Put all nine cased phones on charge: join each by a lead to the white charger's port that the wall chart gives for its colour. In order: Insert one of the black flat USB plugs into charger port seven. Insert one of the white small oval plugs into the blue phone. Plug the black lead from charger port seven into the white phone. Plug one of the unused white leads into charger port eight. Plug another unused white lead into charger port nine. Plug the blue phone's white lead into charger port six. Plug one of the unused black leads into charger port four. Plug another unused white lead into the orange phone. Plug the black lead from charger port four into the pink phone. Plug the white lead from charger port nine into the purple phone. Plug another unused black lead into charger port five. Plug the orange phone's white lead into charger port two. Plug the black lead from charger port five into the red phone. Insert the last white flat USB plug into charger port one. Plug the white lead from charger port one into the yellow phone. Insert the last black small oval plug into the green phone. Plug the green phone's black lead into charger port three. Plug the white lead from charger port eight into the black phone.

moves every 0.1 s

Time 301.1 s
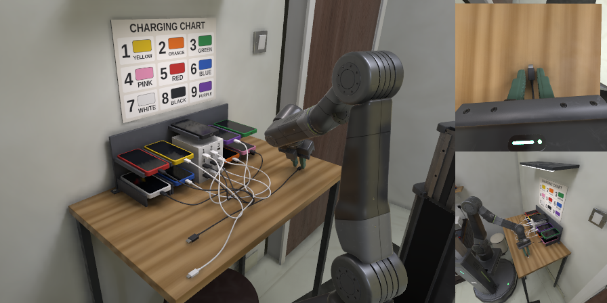C525 R566633516530587540581499441019e568534417

hold
R500501499
hold
R500501499500500500481
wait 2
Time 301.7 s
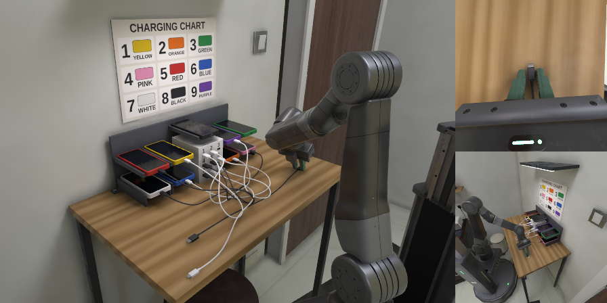C525 R566634515529587540581500441019e568534417

hold
hold
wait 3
R499488499500494500500
R498477500500488500500
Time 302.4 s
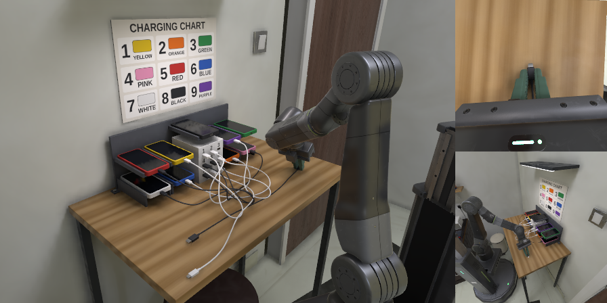C525 R565633515528587541583500444011e569533416

R496474500501484500500
R494478501500482500500
R493480502500482500500
R491481503500482500500
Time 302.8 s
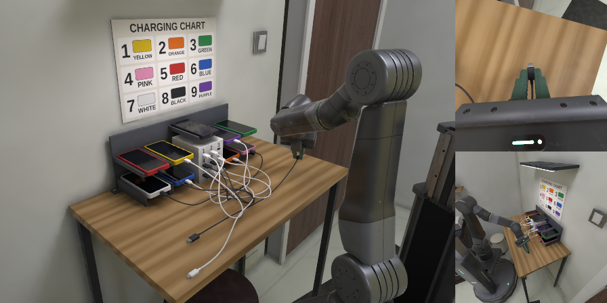C525 R563624516518587547593500464011e572532408

R490482503500482500500
R489482503500481500500
R488483503500481500500
R487484504501482500500
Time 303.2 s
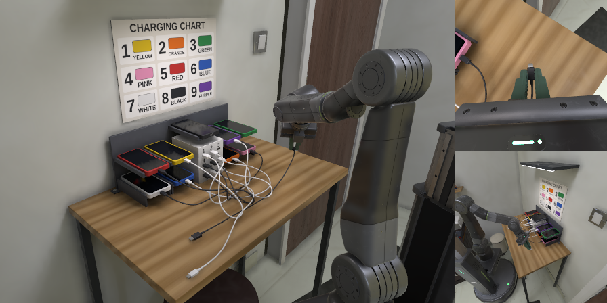C525 R558615518502587550600500495011e574531405

R486485504501482500500
R486485504500481500500
R486485504500481500500
R485486503500482500500
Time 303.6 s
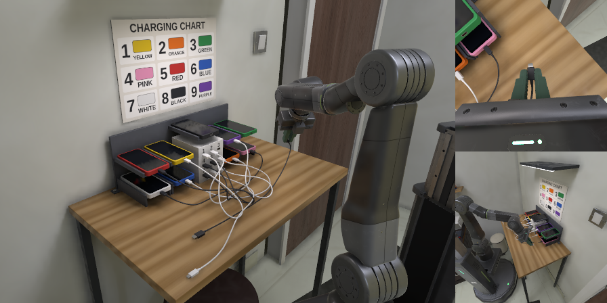C525 R552609520489586549597500523011e575531404

R484486503500482500500
R484486503500481500500
R483487502500481500500
R483489501500482500500
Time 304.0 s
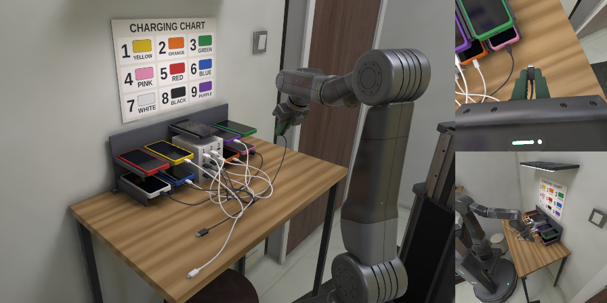C525 R545603522476586544587500549011e574531407

R481492500500482500500
R479496500500482500500
R477504504500485500500
R475511509500489500500
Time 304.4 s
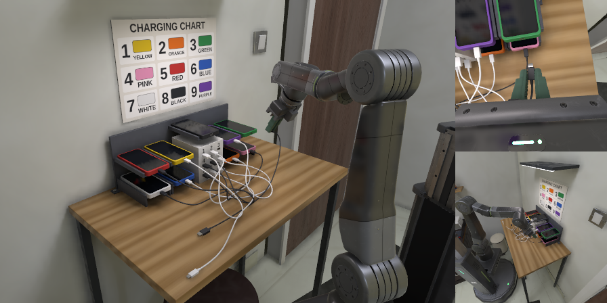C525 R536602523466587536572499570011e572532412

R476516514500494500500
R479515515
R488509509500499501500
R496502503
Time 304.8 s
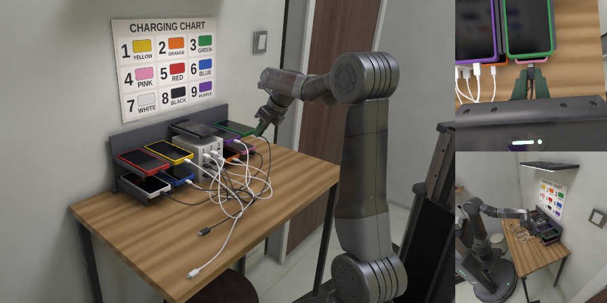C525 R528608528464587534568500574011e568535420

hold
hold
R497500501
R495500504
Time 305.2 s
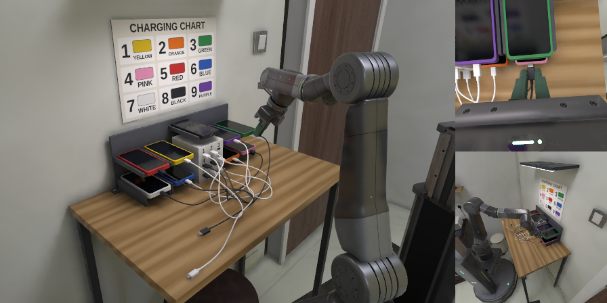C525 R527608529463587534567500574011e568535421

R494500505
R494499504
R494500504
R494500505
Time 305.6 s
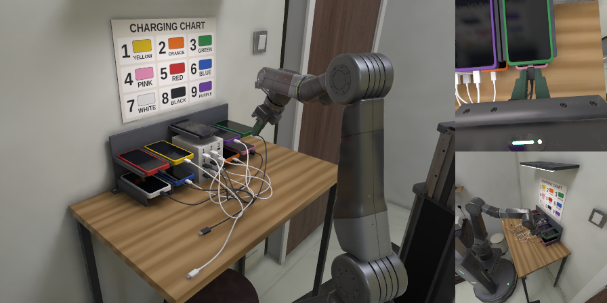C525 R525608531463587533567500574011e566536423

R492500506
R491500507
R492500506
hold
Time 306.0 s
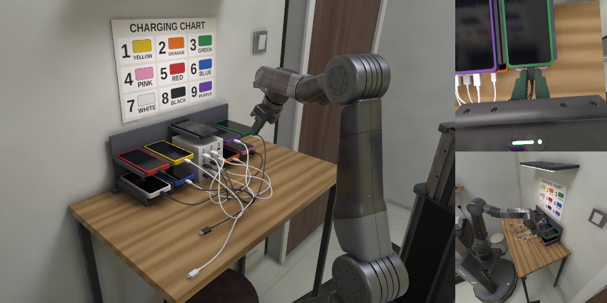C525 R525608532464588532567501574011e565536425

R496500502
R500500498
R501500498
R500499498501500500500
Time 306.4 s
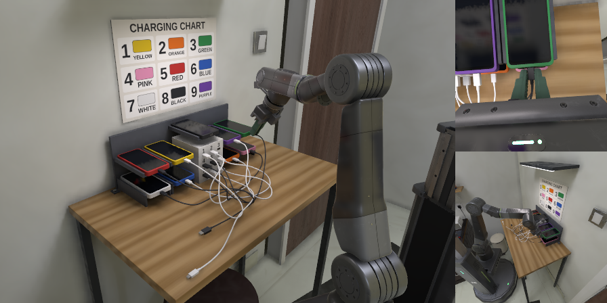C525 R525608532463586534567500574011e566536423

R500499498
hold
hold
hold
R501499498
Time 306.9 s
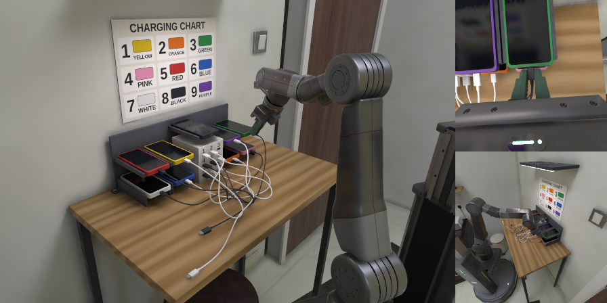C525 R525608532463587534568500574011e566536423

hold
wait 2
R500499499500500500510
R500499499500500500508
hold
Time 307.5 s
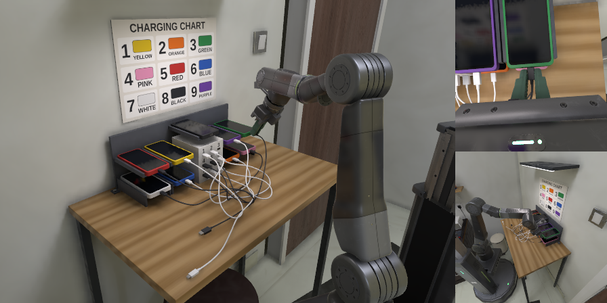C525 R525608531463587534567500574011e566536423

hold
hold
hold
R500497496
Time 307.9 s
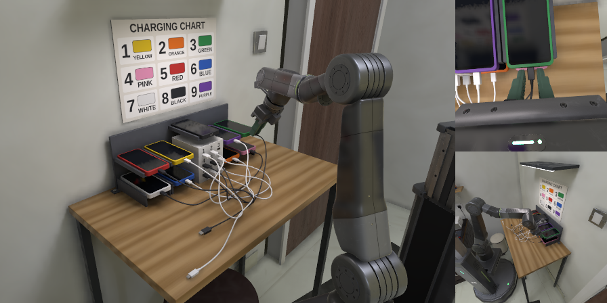C525 R525608531463587534567500574019e566536423

R501486484500496500500
R501475470500491500500
R496476460500487500500
R489484456500484500500
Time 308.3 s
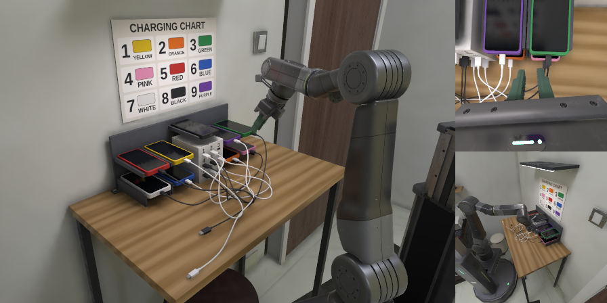C525 R524600518459587528556499583019e570533414

R483492455500482500500
R481496455500482500500
R480499455499482500500
R479500455499482500503
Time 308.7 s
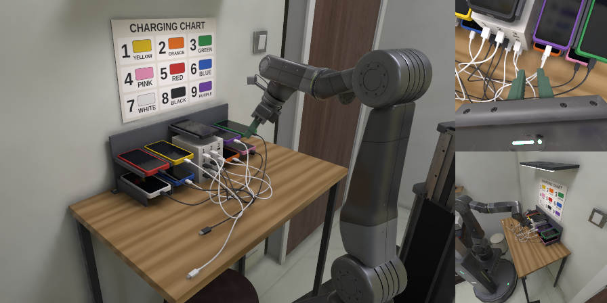C525 R516598499453587516532500595019e573531403

R480502455500482500500
R481504455500482500504
R482505455499482500500
R482506455499482500500
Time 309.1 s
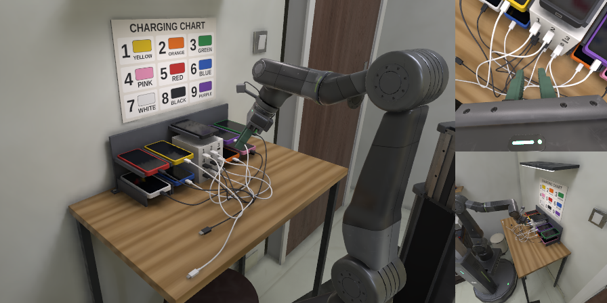C525 R508600479450587503505500600023e577530396

R483508455500482500500
R484510455500483500500
R484511455499483500500
R485512455499482500503
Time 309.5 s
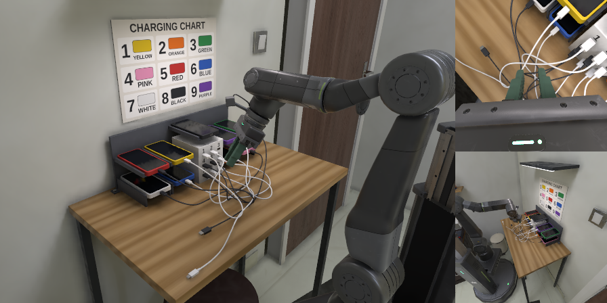C525 R501604462451587491482500598023e580530392

R486514456500482500500
R486515456500482500500
R486516457499482500500
R487517458499482500500
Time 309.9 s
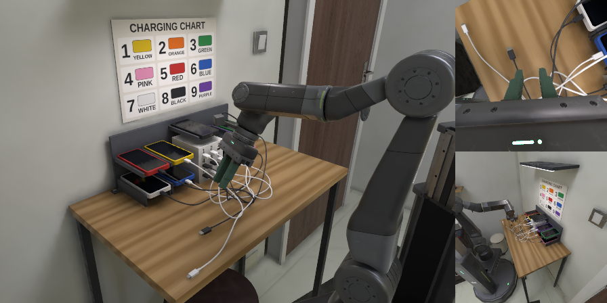C525 R495611443456587478456500590026e581530391

R487520459500482500500
R487522461500483500500
R488523469499488500500
R490522479499493501500
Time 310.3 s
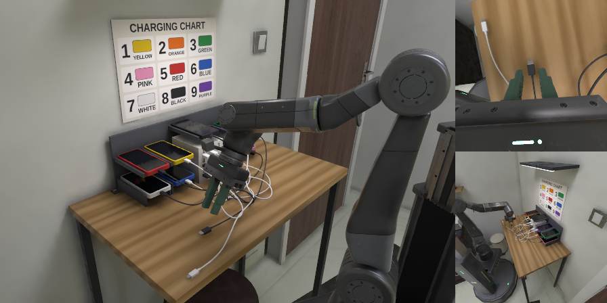C525 R490621427462587468436500577026e578530393

R495513489500497501500
R499504496
hold
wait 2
R500500500
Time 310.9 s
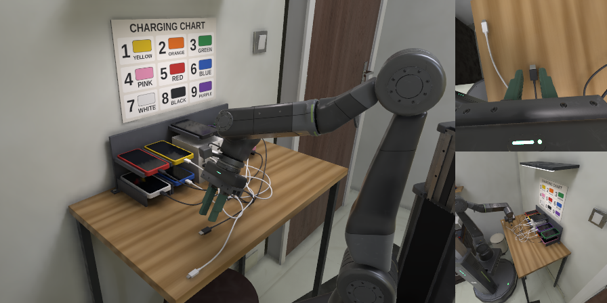C525 R488624424463587467434500575026e577530393

R500500501
R500500501
hold
hold
R499515500500498500500
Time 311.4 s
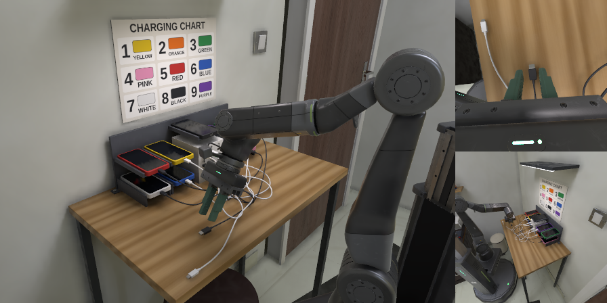C525 R488624425463587467434500575026e576530394

R499529501500496500500
R499526501
R501514500
R501505499
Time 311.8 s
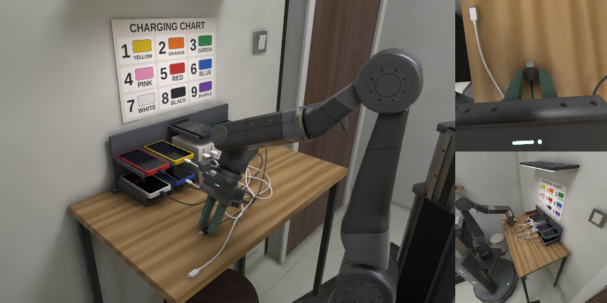C525 R488634425464587466431500573026e570531397

hold
R500501499500500500474
hold
hold
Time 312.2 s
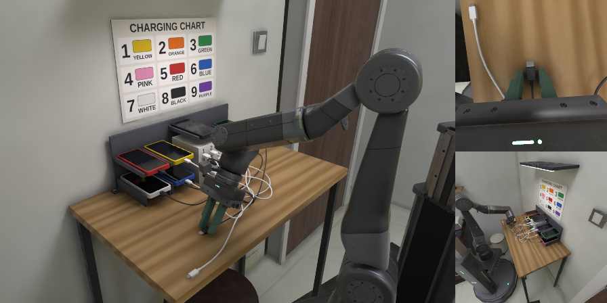C525 R488634425464587466431500573016e570531397

hold
hold
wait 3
R506482497500503500500
R512464496500507500500
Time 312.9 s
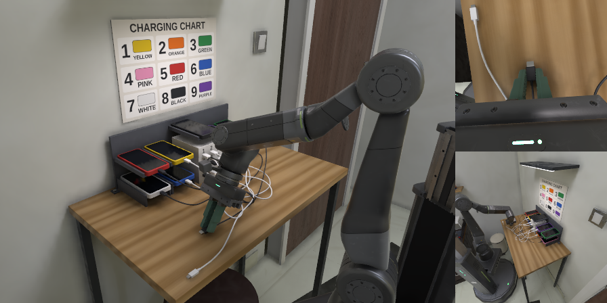C525 R489632425463587466433500574015e573530396

R516461498501512500500
R517469501500517500500
R519474504500519500500
R521477507500519500500
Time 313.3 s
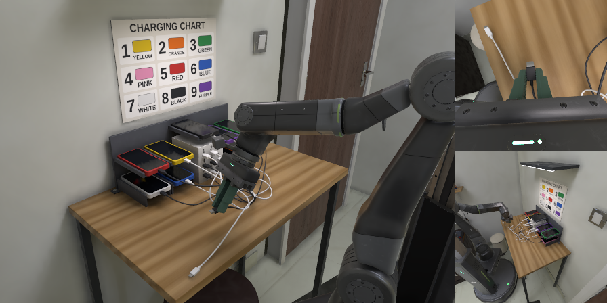C525 R496617425456587476452500587015e590531386

R522480511500519500500
R522483516500519500500
R522487520500518499500
R521489523500519499500
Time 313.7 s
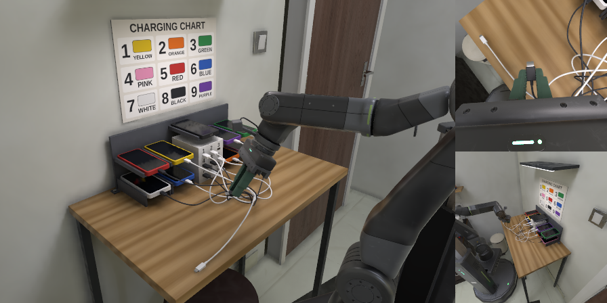C525 R506609432451587489478500598015e601533378

R520491525500519500500
R520493526501519500500
R519495526501519499500
R519495527500519499500
